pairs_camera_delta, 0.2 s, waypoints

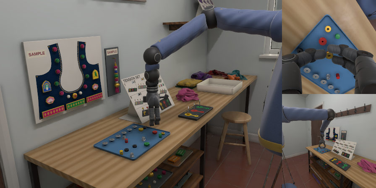R 65 157 1335, 4 96 26, 13 26 -96, 6, tips 0 -17 159, 15 5 159, -15 18 161. Camera 581, -4 -96 -26

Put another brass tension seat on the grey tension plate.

position x=+32 y=-25 z=+32 rotation rx=+0.1 ry=+4.1 rz=+1.1 grip=-6 thumb thumb_x=+0 thumb_y=+2 thumb_z=-2 index index_x=+0 index_y=+0 index_z=+0 middle middle_x=+0 middle_y=-4 middle_z=-2
